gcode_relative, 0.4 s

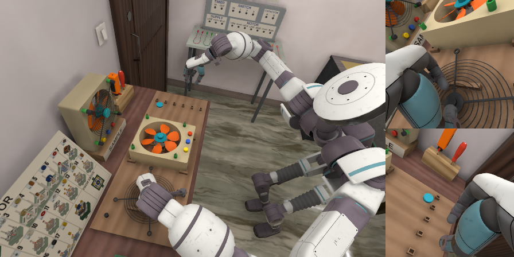R 620 -490 1016, -1 -1 -100, 94 -35 0, 13, tips 22 34 153, 23 82 154, 9 54 93. L 881 78 869, 0 0 -100, -33 94 0, 18, tips 24 -31 133, 25 -84 135, 8 -54 93. Base. Camera 860 443 1697, -20 -64 -74, -98 17 11

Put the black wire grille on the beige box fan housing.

T1 G91 G1 X0.0 Y0.0 Z0.0 A0.0 B0.0 C0.0 S13.5
T2 G91 G1 X0.0 Y0.9 Z-6.3 A0.0 B0.0 C0.0 S16.4
T2 M100 (thumb) -0.1 -1.2 0.3
T2 M100 (index) 0.1 -0.8 0.9
T2 M100 (middle) 0.0 -0.2 0.9
